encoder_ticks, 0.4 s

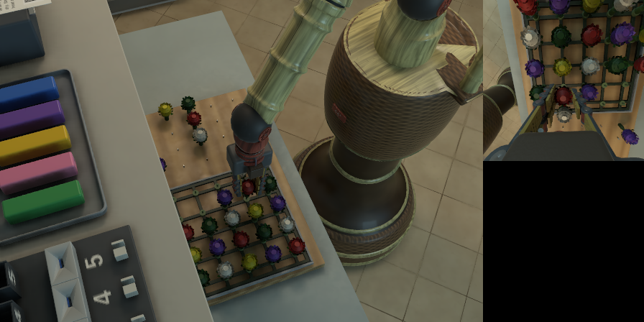R joints -12 19 34 89 0 38 -67, 586 123 101, -1 0 -100, 98 -18 -1, 33. Torso joints 260. Camera 941 637 1272, -28 -43 -86, -86 51 2
1907,2267,2437,3056,2048,2482,1283,33,260

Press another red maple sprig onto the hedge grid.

1908,2268,2439,3056,2049,2477,1282,25,260
